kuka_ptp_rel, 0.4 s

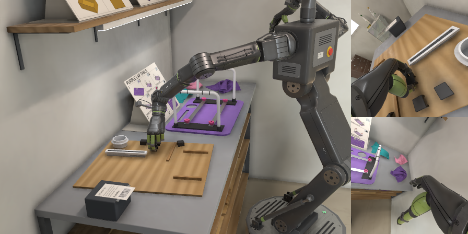R joints 51 79 -7 129 -94 103 -139, 353 -344 411, -1 0 -100, 100 -1 -1, 96, tips 15 -12 123, 21 106 124, 4 106 125, -13 107 122, -28 104 102. L joints 78 61 -119 63 73 -76 136, 393 614 30, 0 0 -100, 56 -83 0, 20, tips 15 -30 124, 24 -65 125, 6 -65 125, -9 -40 59, -20 -39 54. Torso joints 465. Base. Camera -748 1549 742, 68 -64 -36, -70 -71 -5

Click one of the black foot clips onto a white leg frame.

R: PTP_REL {A1 0.28, A2 -0.09, A3 -0.10, A4 -0.07, A5 0.03, A6 0.18, A7 -0.01}
L: PTP_REL {A1 8.50, A2 5.40, A3 -0.71, A4 11.99, A5 -4.51, A6 -5.95, A7 -0.56}
L: GRIP(4.7)
L: SET_ring({ring_x -0.4, ring_y -0.7, ring_z -1.4})
L: SET_little({little_x -0.5, little_y -0.6, little_z -1.0})
